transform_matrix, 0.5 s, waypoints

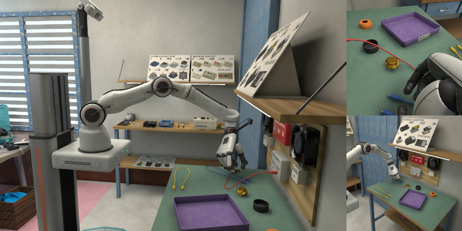R 784 65 826, 45 -16 -88, -60 -78 -17, 11, tips 24 43 155, 25 90 156, 9 61 105, -14 57 94, -31 55 84. Base. Camera 610 -1060 1297, -14 97 -18, 99 15 1
matrix: 0.662 -0.598 0.452 0.784 -0.600 -0.784 -0.160 0.065 0.450 -0.165 -0.877 0.826; gripper: 0.011; thumb: 0.024 0.043 0.155; index: 0.025 0.090 0.156; middle: 0.009 0.061 0.105; ring: -0.014 0.057 0.094; little: -0.031 0.055 0.084
base: 0.000 0.000 0.000

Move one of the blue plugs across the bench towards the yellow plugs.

matrix: 0.673 -0.587 0.451 0.791 -0.588 -0.794 -0.155 0.038 0.449 -0.161 -0.879 0.794; index: 0.024 0.090 0.156; middle: 0.009 0.062 0.105; little: -0.030 0.055 0.084
